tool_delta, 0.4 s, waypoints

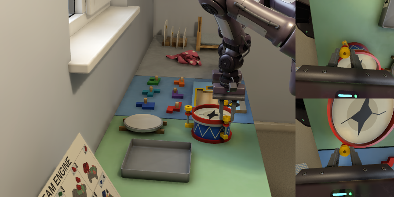R 313 631 1610, 0 100 0, -100 0 9, 28. L 293 630 1448, 0 100 0, -99 0 14, 28. Base. Camera 745, 0 36 93, 100 -1 0

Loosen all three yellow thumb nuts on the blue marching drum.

R501499501500500403472 L499500500500500407472
